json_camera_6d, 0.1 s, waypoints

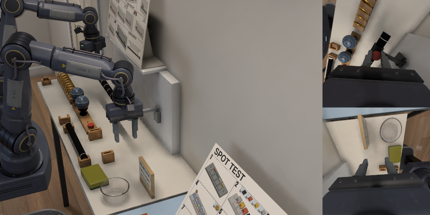R -117 94 1467, 1 88 47, -92 19 -34, 50. L -299 -194 2010, 3 88 48, 67 -37 64, 24. Base. Camera 954, -2 -88 -47
{"right": {"position": [-0.117, 0.094, 1.467], "rotation": [0.394, 0.431, -0.812, -0.919, 0.191, -0.344], "gripper": 0.050}, "left": {"position": [-0.299, -0.194, 2.010], "rotation": [-0.738, -0.306, 0.601, 0.674, -0.369, 0.640], "gripper": 0.024}, "base": [0.000, 0.000, 0.000]}

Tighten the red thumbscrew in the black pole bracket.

{"right": {"position": [-0.117, 0.094, 1.467], "rotation": [0.391, 0.429, -0.814, -0.920, 0.193, -0.341], "gripper": 0.050}, "left": {"position": [-0.299, -0.194, 2.010], "rotation": [-0.149, -0.469, 0.870, 0.988, -0.099, 0.115], "gripper": 0.015}, "base": [0.000, 0.000, 0.001]}
